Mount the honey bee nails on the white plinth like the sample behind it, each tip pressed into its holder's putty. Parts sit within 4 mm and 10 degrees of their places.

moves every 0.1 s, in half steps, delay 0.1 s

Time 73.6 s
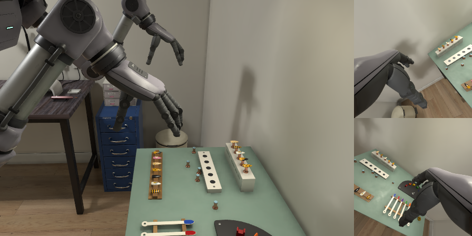C525 R485559369500600500600500507096t515488623i526605624m505606625r484606622l460602603e413560324 L489553489500600500400500493096t515512623i526395624m505394625r484394622l460398603e416564512

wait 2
R501500504504500499500
R500500510508502498500
R502502516512504499500
R502500524518506498500
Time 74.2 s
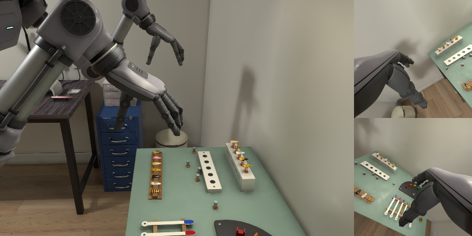C525 R485559370501600503600499507096t515488623i526605624m505606625r484606622l460602603e413560324 L489553489500600500400500493096t515512623i526395624m505394625r484394622l460398603e416564512

R503500530522508499500
R502498534529508499500
R502496541534510498500
R501492545539512499500
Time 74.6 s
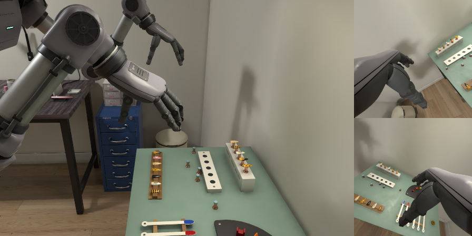C525 R486558378503597523600497500096t515488623i526605624m505606625r484606622l460602603e412562325 L489553489500600500400500493096t515512623i526395624m505394625r484394622l460398603e416564512

R500490551548514500500
R501484553552514503500
R499478554557516506500
R497472554565520511500
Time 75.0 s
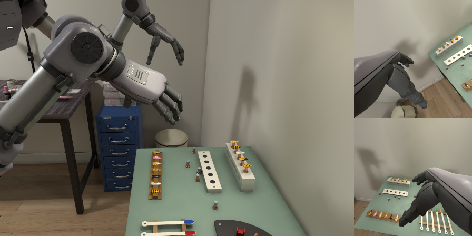C525 R486556389505586551600500490096t515488623i526605624m505606625r484606622l460602603e409565326 L489553489500600500400500493096t515512623i526395624m505394625r484394622l460398603e416564512

R497466552569520514500
R498458548577520518500
R498452540582522523500
R499446529586522530500
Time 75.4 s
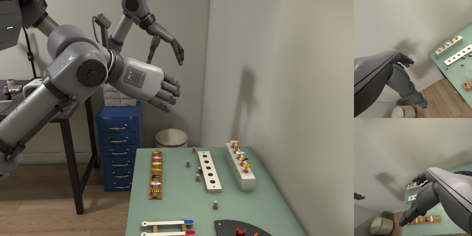C525 R485547402509550586596518480096t515488623i526605624m505606625r484606622l460602603e404568329 L489553489500600500400500493096t515512623i526395624m505394625r484394622l460398603e416564512

R500442516591520533500
R505442503594520536500
R507444488599520543500
R511448470604518546500
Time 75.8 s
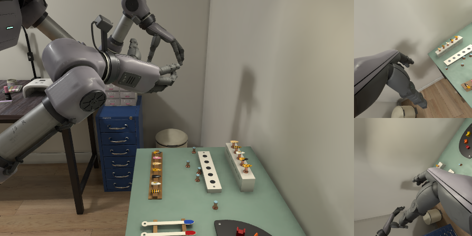C525 R486532406519487597584553490096t515488623i526605624m505606625r484606622l460602603e398572331 L489553489500600500400500493096t515512623i526395624m505394625r484394622l460398603e416564512

R516458455607516550500
R520468439612514552500
R522482424616512551500
R522500414616512551500
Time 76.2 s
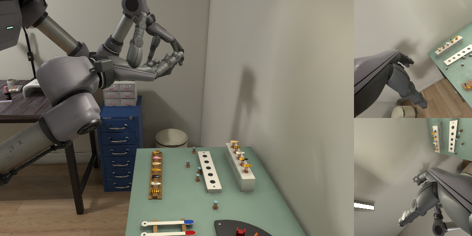C525 R491519395547433557560572536096t515488623i526605624m505606625r484606622l460602603e389575334 L489553489500600500400500493096t515512623i526395624m505394625r484394622l460398603e416564512

R522520406618512551500
R520538398623512548500
R514556398624514543500
R505572398625516539500
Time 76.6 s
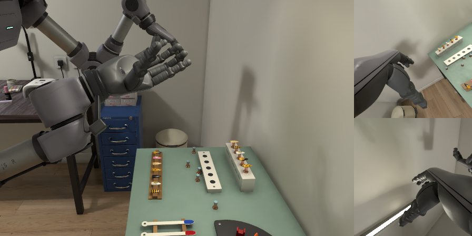C525 R497525369578442479542526587096t515488623i526605624m505606625r484606622l460602603e380578337 L489553489500600500400500493096t515512623i526395624m505394625r484394622l460398603e416564512

R499586397628520532500e458510529
R490594402628528526500e464510528
R481594406626534518500
R472592414622540509500
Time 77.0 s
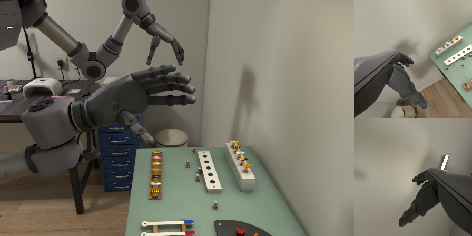C525 R497543347580496440555463575096t515488623i526605624m505606625r484606622l460602603e372579342 L489553489500600500400500493096t515512623i526395624m505394625r484394622l460398603e416564512

R468588421617548500500
R467578432609554491500
R468568446599558485500
R471558460590560482500
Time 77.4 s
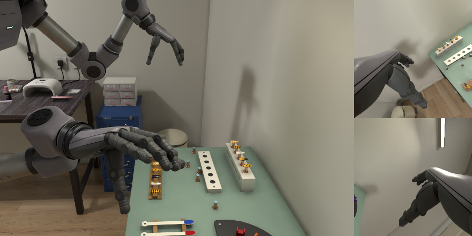C525 R488567328556560443567426489096t515488623i526605624m505606625r484606622l460602603e368581347 L489553489500600500400500493096t515512623i526395624m505394625r484394622l460398603e416564512

R477548473581560478500
R481544482574560473500
R485540491565558473500
R487538497558556475500
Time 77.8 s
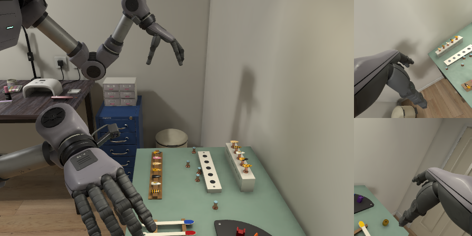C525 R483579323548580464534445424096t515488623i526605624m505606625r484606622l460602603e374583356 L489553489500600500400500493096t515512623i526395624m505394625r484394622l460398603e416564512

R488536503549554475500
R489534507544552477500
R490528511538550480500
R491526513533546484500
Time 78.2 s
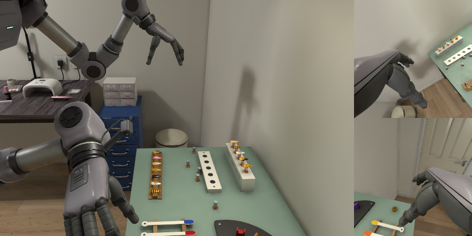C525 R480587324551582474495473404096t515488623i526605624m505606625r484606622l460602603e381584364 L489553489500600500400500493096t515512623i526395624m505394625r484394622l460398603e416564512

R491524515527542485500
R490520517523540486500
R490518517522536488500
R491514515518532491500
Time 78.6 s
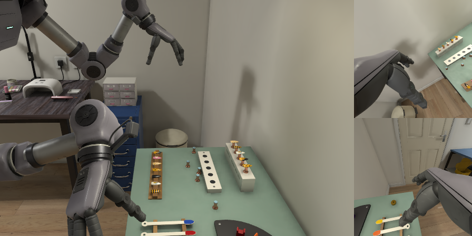C525 R478592328553581475458499409096t515488623i526605624m505606625r484606622l460602603e387584369 L489553489500600500400500493096t515512623i526395624m505394625r484394622l460398603e416564512

R493512512513528495500
R495510512511522495500
R494508510509518496500
R494506508505514497500
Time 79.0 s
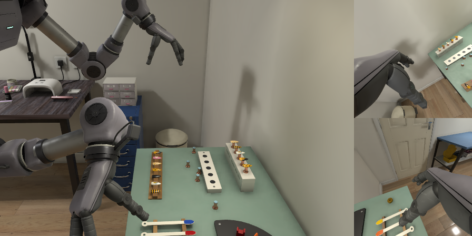C525 R476595331552581473441511420096t515488623i526605624m505606625r484606622l460602603e391583372 L489553489500600500400500493096t515512623i526395624m505394625r484394622l460398603e416564512

R497502505504510499500
R499502502
R500500500
hold
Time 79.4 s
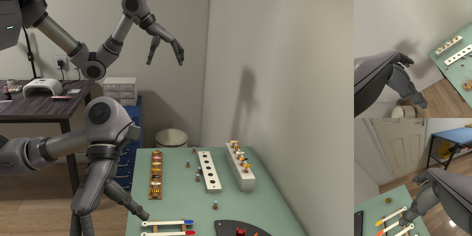C525 R476596332551581472437513424096t515488623i526605624m505606625r484606622l460602603e393583373 L489553489500600500400500493096t515512623i526395624m505394625r484394622l460398603e416564512

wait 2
B500501501
B501508508
B502520518
B503533530
